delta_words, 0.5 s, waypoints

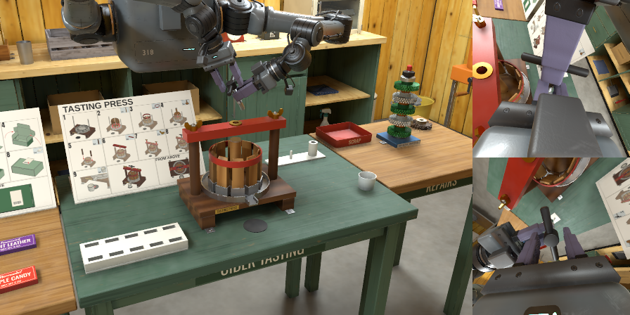R -12 407 1385, 40 90 15, -91 37 21, 47. L 8 439 1389, -82 57 7, -2 -16 99, 15. Base. Camera 1518, 0 42 91, 100 -1 0

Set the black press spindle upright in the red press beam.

R right 0 close 47 L up 1 tipaway 0 open 19 B500500500
